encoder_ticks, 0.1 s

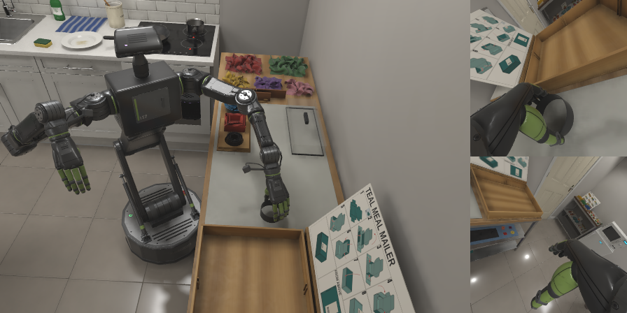R joints 92 72 -48 107 -97 101 -150, 435 -374 307, 0 0 -100, 100 0 0, 96, tips 15 -12 123, 21 106 124, 4 106 125, -13 107 122, -28 104 102. L joints 95 26 -111 48 99 -42 10, 716 227 61, 1 0 -100, -98 21 -1, 85, tips 16 2 125, 21 -99 126, 3 -97 125, -13 -95 121, -28 -96 107. Torso joints 411. Base. Camera 1324 -383 1140, -60 41 -69, 53 85 5
3097,2867,1501,3264,939,3196,346,96,15,-12,123,21,106,124,4,106,125,-13,107,122,-28,104,102,3125,2346,790,2591,3178,1570,2166,85,16,2,125,21,-99,126,3,-97,125,-13,-95,121,-28,-96,107,411,0,0,2048

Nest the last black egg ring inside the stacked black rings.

3099,2865,1501,3263,939,3199,347,96,15,-12,123,21,106,124,4,106,125,-13,107,122,-28,104,102,3181,2443,774,2758,3157,1567,2183,71,15,-9,126,21,-95,127,4,-89,125,-13,-94,121,-28,-96,107,410,0,0,2048
